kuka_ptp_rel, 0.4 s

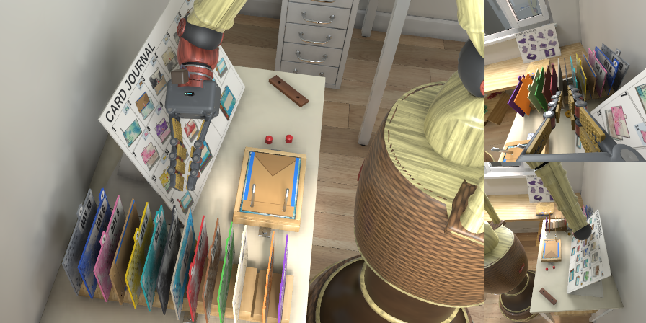R joints -11 24 33 96 68 68 40, 462 331 959, -31 81 -49, 95 26 -17, 13. Torso joints 224. Camera 99 953 1876, 24 -59 -77, -90 -43 5

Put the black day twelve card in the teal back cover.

PTP_REL {A1 -1.81, A2 0.23, A3 0.55, A4 -0.72, A5 1.54, A6 -1.45, A7 -3.23}
